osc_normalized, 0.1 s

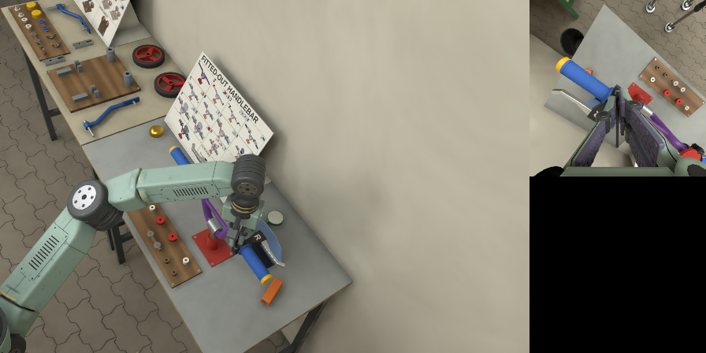R 804 -46 255, 0 0 -100, -61 79 0, 4. Base. Camera 404 -501 1263, 44 45 -78, 82 -56 14

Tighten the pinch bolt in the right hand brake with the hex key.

[0.007, -0.006, 0.000, 0.000, 0.000, -0.249, 1.00, 0.000, 0.000, 0.000]
